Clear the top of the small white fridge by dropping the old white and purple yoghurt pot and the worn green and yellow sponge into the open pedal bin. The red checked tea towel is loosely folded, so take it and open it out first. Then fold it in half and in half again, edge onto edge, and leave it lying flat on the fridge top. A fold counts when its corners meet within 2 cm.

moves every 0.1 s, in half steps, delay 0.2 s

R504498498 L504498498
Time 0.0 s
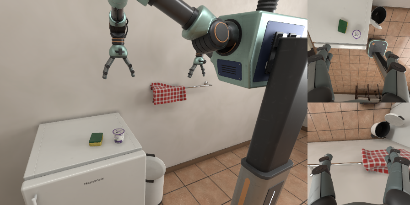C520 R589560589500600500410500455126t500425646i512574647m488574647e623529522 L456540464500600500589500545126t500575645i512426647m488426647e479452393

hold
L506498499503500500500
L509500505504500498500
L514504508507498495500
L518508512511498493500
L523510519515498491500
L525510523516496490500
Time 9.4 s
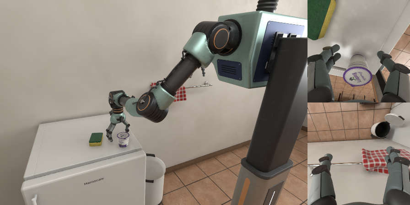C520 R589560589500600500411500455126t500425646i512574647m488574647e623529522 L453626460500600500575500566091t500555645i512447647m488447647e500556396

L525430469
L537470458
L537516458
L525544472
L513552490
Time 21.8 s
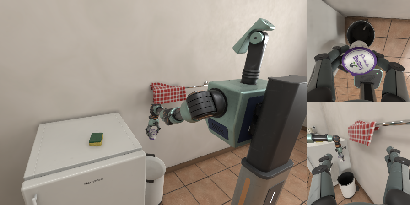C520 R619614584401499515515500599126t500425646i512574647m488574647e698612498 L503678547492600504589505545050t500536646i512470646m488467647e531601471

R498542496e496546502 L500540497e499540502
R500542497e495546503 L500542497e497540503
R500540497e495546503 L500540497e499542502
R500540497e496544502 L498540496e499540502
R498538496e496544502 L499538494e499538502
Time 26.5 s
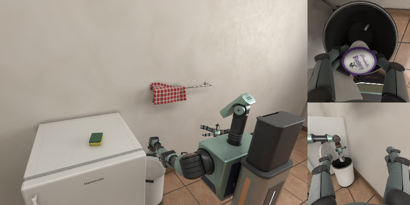C520 R619686584401499515515500599126t500425646i512574647m488574647e699685498 L503750547492600504589505545051t500537646i512469647m488467647e531675470

Lt500504500i500496500m500496500
Lt500509500i500487500m500490500
Lt500513500i500483500m500485500
Lt500509500m500488500
hold
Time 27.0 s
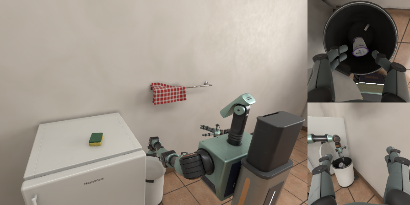C520 R619686584401499515515500599126t500425646i512574647m488574647e699685498 L503750547492600504589505545068t500545646i512461647m488459647e531675470

hold
hold
hold
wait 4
L500500500
hold
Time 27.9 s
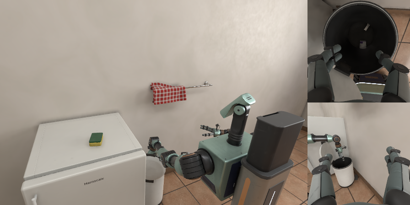C520 R619686584401499515515500599126t500425646i512574647m488574647e699685498 L503750547492600504589505545084t500551646i512450647m488450647e531675470

hold
hold
L500496497
R500492497 L500490497e500494500
R500482497e496486502 L500482497e500484500
R500472497e495476503 L500472497e499472502
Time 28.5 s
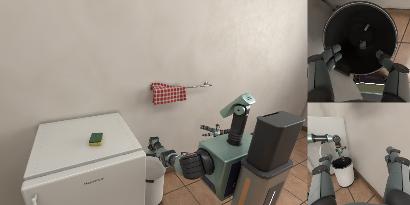C520 R618686584401499515515500599126t500425646i512574647m488574647e699685498 L503750547493600504589505545084t500551646i512450647m488450647e531675471

R500466497e495470503 L501466496e499464502
R498458499e495462503 L500458497e499456502
R498450499e497456503 L500452497e500456500
R500442497e500454503 L500442497e501458498
R501446498e500454503 L501446496e501458498
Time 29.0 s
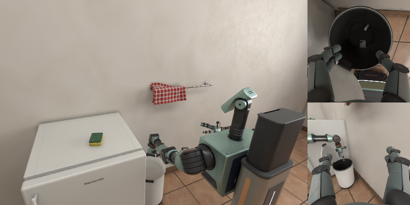C520 R618676584401499515515500599126t500425646i512574647m488574647e699676499 L503740547492600504589505545084t500551646i512450647m488450647e531666470

R501452498e497456503 L501452498e499452502
R500456497e496460502 L500458497e497452503
R500456497e496460502 L500456497e499454502
R500454497e496458502 L500454497e499454502
R500452497e496458502 L500452497e499452502
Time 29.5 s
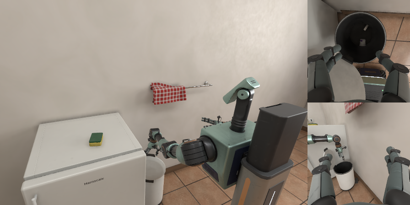C520 R619664584401499515515500599126t500425646i512574647m488574647e699664499 L503728547493600504589505545084t500551646i512450647m488450647e531655470

R500456497e496460502 L500456497e497452503
R500458497e493460502 L500458497e497454503
R500456497e496460502 L500456497e499454502
R500456497e496460502 L500456497e499454502
R500454497e496460502 L500454497e499454502
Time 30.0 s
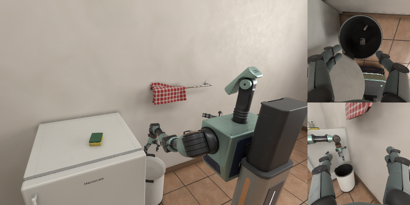C520 R619653584401499515515500599126t500425646i512574647m488574647e699653499 L503716547492600504589505545084t500551646i512450647m488450647e531644470

R500456497e495460503 L500456497e499454502
R500454497e495460503 L500454497e499454502
R500456497e495460503 L500458497e499454502
R500456497e496462502 L500458497e499456502
R498458499e495462503 L500458497e499454502
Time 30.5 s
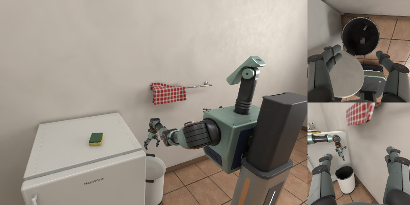C520 R619641584401499515515500599126t500425646i512574647m488574647e699641499 L503705547492600504589505544084t500551646i512450647m488450647e531633470

R500456497e493460502 L500456497e499454502
R500454497e496458502 L500454497e499454502
R500456497e496460502 L500456497e499454502
R498458496e496462502 L501458496e499456502
R498458496e493460502 L500458497e497452503
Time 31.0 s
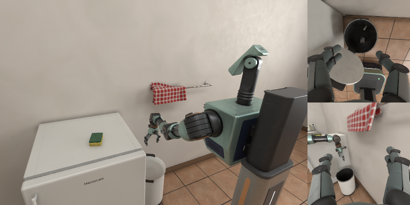C520 R619631584401499515515500599126t500425646i512574647m488574647e699633499 L503695547492600504589505545084t500551646i512450647m488450647e531624470

R500456497e495460503 L500458497e497452503
R500456497e495460503 L500456497e499454502
R500458497e495462503 L501460496e497454503
R500466497e492464501 L501466496e496450505
R500476497e492474501 L500476497e496458505
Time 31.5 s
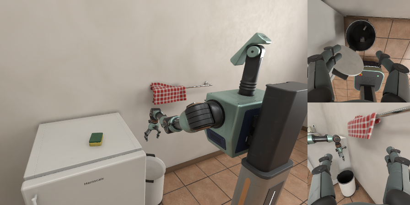C520 R619620584401499515515500599126t500425646i512574647m488574647e699620499 L503684547492600504589505545084t500551646i512450647m488450647e531610470

R500484497e493486502 L498484499e496476505
Le497490503
hold
hold
hold
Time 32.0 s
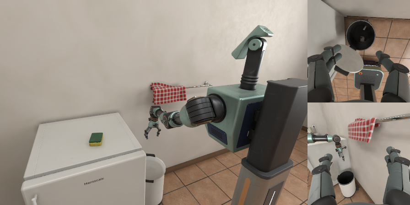C520 R619617584401499515515500599126t500425646i512574647m488574647e699616498 L503681547493600504589505545084t500551646i512450647m488450647e531605471

hold
L498484490504500501500
L494470482509502505500
L493464477512502504500
L493458477512504504500
L490448471515504507500
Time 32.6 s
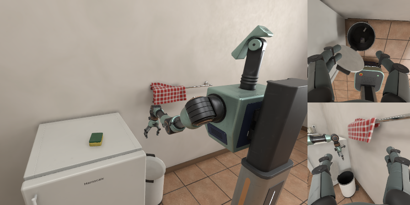C520 R619617584401499515515500599126t500425646i512574647m488574647e699616498 L502676545490599509590505544084t500551646i512450647m488450647e534615464

L488436467517504508500
L486424460519504508500
L481412454522506510500
L480406448526508513500
L480398448528508513500
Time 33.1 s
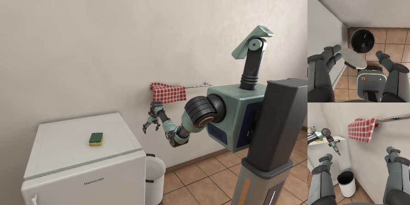C520 R619617584401499515515500599126t500425646i512574647m488574647e699616499 L499659536484595526591504541084t500551646i512450647m488450647e539627452

L480398448528506513500
L479400450527506514500
L479400450529506515500
L477402448532506515500
L474402446530506514500
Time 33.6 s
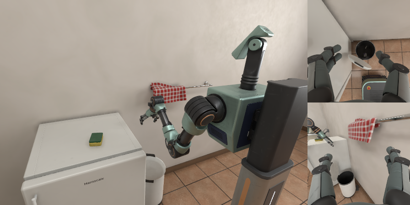C520 R619616584401499515515500599126t500425646i512574647m488574647e699616499 L493632524475583550593506536084t500551646i512450647m488450647e536634439

L467410442524508512500
L459420442517506511500
L454448445508506506500
L450466447500504503500
R500498497 L447478447494504501500
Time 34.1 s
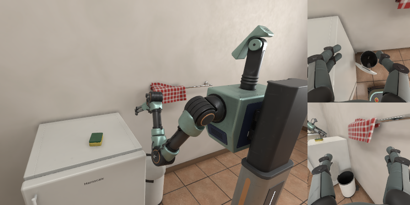C520 R619616584401499515515500599126t500425646i512574647m488574647e699616499 L484611510470569566594510532084t500551646i512450647m488450647e509631419

L441486445488504498500
L433492443483502496500
L426496438478502495500
L419496432472504493500
L414494428471504492500
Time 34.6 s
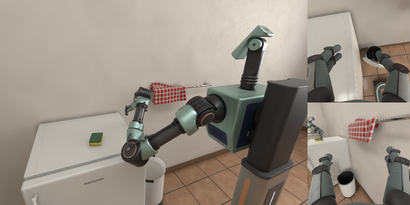C520 R618616584401499515515500599126t500425646i512574647m488574647e699616499 L468608496473577558595512529084t500551646i512450647m488450647e480603392

L414494428471502492500
L412494427471502492500
L415496427473504492500
L415496427475504493500
L415496427477504494500
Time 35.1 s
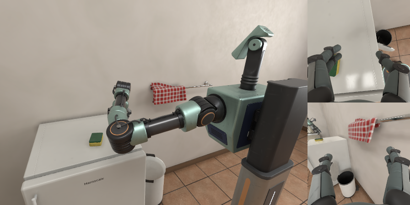C520 R618617584401500515515500599126t500425646i512574647m488574647e699616499 L445608477481591537597511523084t500551646i512450647m488450647e473576380

L420498433477504494500
L429500438477502494500
L445500451479502494500
L457498461483502496500
L478498477488500498500
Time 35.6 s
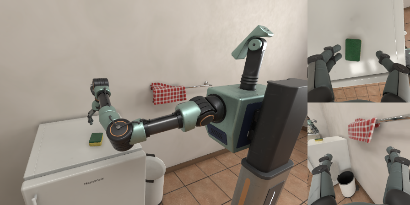C520 R618616584401500515515500599126t500425646i512574647m488574647e699616499 L425608460489598519598508518084t500551646i512450647m488450647e472582388

L493498489
L500498497499500502500
hold
L503500500
L501516498
L498540499
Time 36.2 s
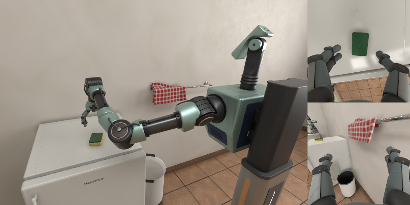C520 R618616584401500515515500599126t500425646i512574647m488574647e699616499 L422608457490598514598508517084t500551646i512450647m488450647e472585393

L497556497
L497560497
L497560497
L498562499
L498556499
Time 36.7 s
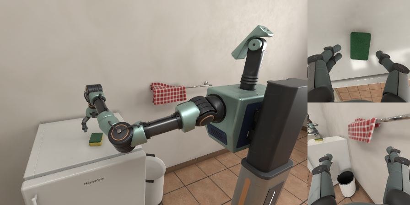C520 R618616584401500515515500599126t500425646i512574647m488574647e699616499 L421620457490599514598508517084t500551646i512450647m488450647e474587389

L498550499
L498532499
hold
hold
hold
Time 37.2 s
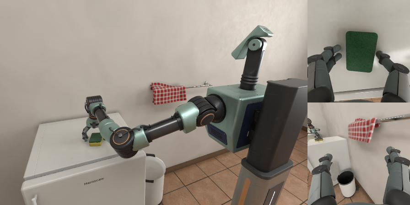C520 R618616584401500515515500599126t500425646i512574647m488574647e699616499 L420633457490598514598508517084t500551646i512450647m488450647e475591388

hold
hold
L503498500
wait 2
Lt500497500i500501500m500501500
Lt500489500i500510500m500509500
Lt500487500i500512500m500511500
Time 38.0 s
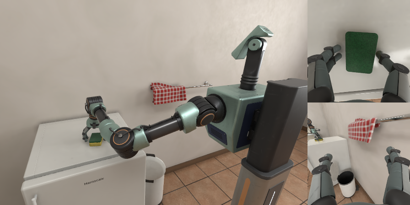C520 R618616584401500515515500599126t500425646i512574647m488574647e699616499 L420633457490598514598508517084t500551646i512450647m488450647e475591388

Lt500491500i500512500m500511500
Lt500495500i500512500m500511500
Lt500494500i500512500m500512500
Lt500489500i500505500m500511500
Li500505499m500506499
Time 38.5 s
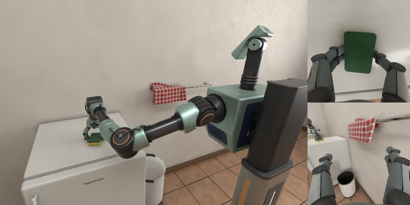C520 R618616584401500515515500599126t500425646i512574647m488574647e699616499 L420633457490598514598508517058t500540646i512465647m488464647e475591389

Lt500499499i500502499m500502499
Lt500496498i500507499m500506498
Lt500492498i500509499m500509499
Lt500488498i500510499m500510499
hold
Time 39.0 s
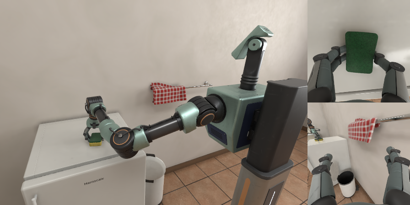C520 R618616584401500515515500599126t500425646i512574647m488574647e699616499 L420633457490598514598508517050t500536645i512469647m488468646e475591389

Li500508498m500508498
Lt500491498
Li500507499m500507499
hold
L501496498i500507499
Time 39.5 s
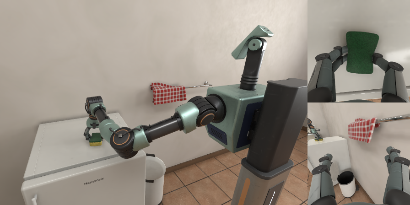C520 R618616584401500515515500599126t500425646i512574647m488574647e699616499 L420633457490598514598508517042t500532645i512473646m488473646e475591388

L507476503505500504500t500492499m500507499
L517448514512500507500
L531424525518500512500t500491499i500507499
L546416539523498513500
L562434557524498512500t500493499i500506499
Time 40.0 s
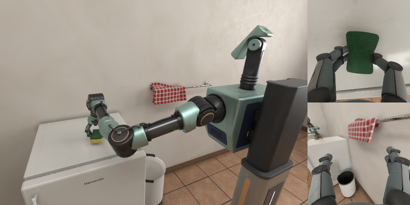C520 R618616584401500515515500599126t500425646i512574647m488574647e699616499 L423624461485597521598512518039t500531645i512474646m488474647e474582382

L575466573525496510500t500495499i500505499m500505499
L580488579527496511500t500497499i500504499m500504499
L581496581527496511500i500503500m500503500
L581496581528494510500t500497500i500502500
L582496584530494511500t500495499i500503499
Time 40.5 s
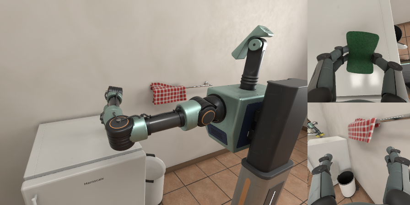C520 R618616584401500515515500599126t500425646i512574647m488574647e699616499 L441615480473587541595518524041t500532645i512474647m488474647e474578379

L580498579530496514500t500492499i500506499m500506499
L580498579530496514500m500507498
L575496576527496511500t500491498i500507498
L570496569524496509500
L567498567519496505500t500495499i500504499m500504499
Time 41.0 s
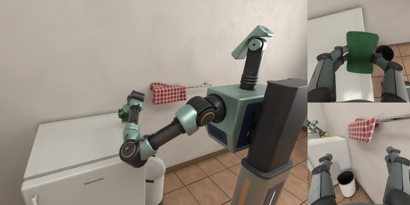C520 R618616584401500515515500599126t500425646i512574647m488574647e699616499 L461614501463571560592520533041t500532646i512474647m488474647e488615399

L564500564510496500500t500496499m500503499
L561500564503496497500t500497500i500502500
L560514566492496491500
L563530568483496483500t500492499i500506499m500506499
L560546563476496478500t500489498i500508498m500508499
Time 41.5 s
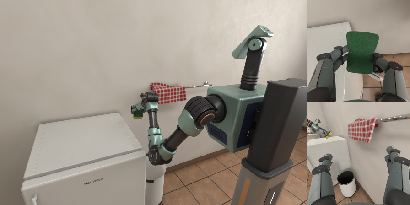C520 R619616584401500515515500599126t500425646i512574647m488574647e699616499 L478615519461567563591517538043t500533646i512473647m488473647e519632430

L547558550472494477500t500488497i500509498m500509498
L537570540469494478500t500491498i500507498m500507498
L531578535469496478500t500494499i500505499m500505499
L529584534469496478500t500496499i500504499m500504499
L530590537469494478500t500497499i500503499m500503499
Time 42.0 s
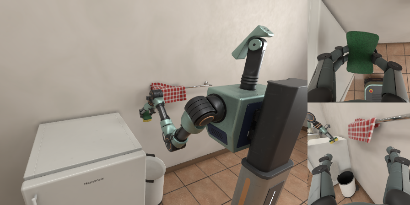C520 R619617584401499515515500599126t500425646i512574647m488574647e699616498 L491632533474588541592509538039t500530645i512475647m488475646e535627451

L533594539471492479500i500502499m500502499
L531594538472492480500t500496500m500502500
L529586534474494482500t500493499i500505499m500505499
L525574530477496481500t500490498i500508498m500508498
L521560525480496484500t500488497i500509498m500510498
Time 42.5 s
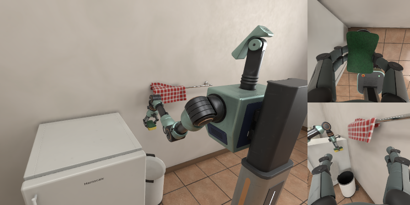C520 R619617584401499515515500599126t500425646i512574647m488574647e699616498 L499656543490598514591503542043t500533646i512473647m488472647e534617462

L515546517483496489500m500509498
L512534510488498493500t500491499i500506499m500506499
L507518503494500495500t500495499i500504499m500504499
Lt500496500i500503500m500503500
Lt500497500m500502500
